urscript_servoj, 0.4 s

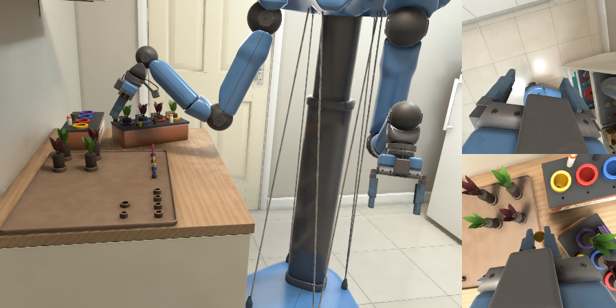R joints 66 15 119 6 -104 -8, 299 -661 152, 29 -41 -87, -82 -57 0, 23. L joints 10 -10 136 0 -104 0, 410 273 77, 37 7 -93, 17 -99 0, 94. Torso joints 687. Base. Camera 1378 248 495, -87 -37 -33, -41 91 5
servoj([1.1595, 0.2692, 2.0686, 0.1025, -1.8201, -0.1402]) # right
rq_move(194) # right
servoj([0.1686, -0.1785, 2.3756, -0.0062, -1.8135, 0.0006]) # left
rq_move(0) # left
set_torso([0.687])
set_base([0.000, 0.000, 0.0000])

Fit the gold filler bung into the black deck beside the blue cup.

servoj([1.3061, 0.4543, 1.7814, 0.1749, -1.7289, -0.2763]) # right
rq_move(217) # right
servoj([0.1681, -0.1789, 2.3761, -0.0071, -1.8134, 0.0009]) # left
set_base([0.000, 0.000, 0.0002])
